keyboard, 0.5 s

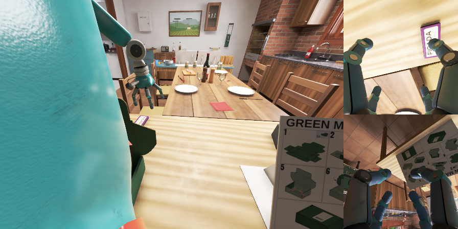R 450 -5 -180, 26 88 39, -7 -39 92, 46, tips 0 -30 123, 30 0 123, 0 30 123, -30 0 123. L -109 240 501, 11 99 5, -94 13 -31, 114, tips 0 64 123, 64 0 123, 0 -63 123, -64 0 123. Base. Head 60 33. Camera 1187, 0 54 84, 100 0 0

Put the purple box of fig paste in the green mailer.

L> a71 f71 w44 k4 q14 j5
